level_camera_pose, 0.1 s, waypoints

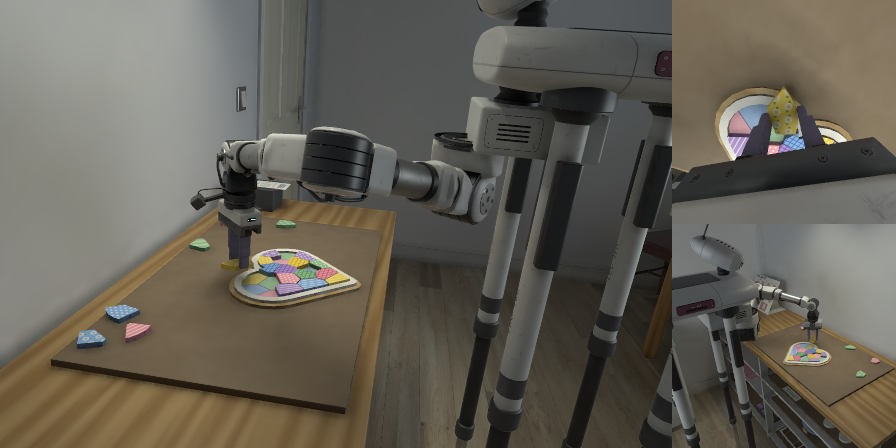R -180 437 979, -1 100 0, -59 0 81, 37. Base. Camera 1332, 2 33 94, 100 -7 0
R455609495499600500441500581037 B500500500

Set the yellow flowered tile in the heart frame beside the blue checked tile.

R460611496500600500418500557032
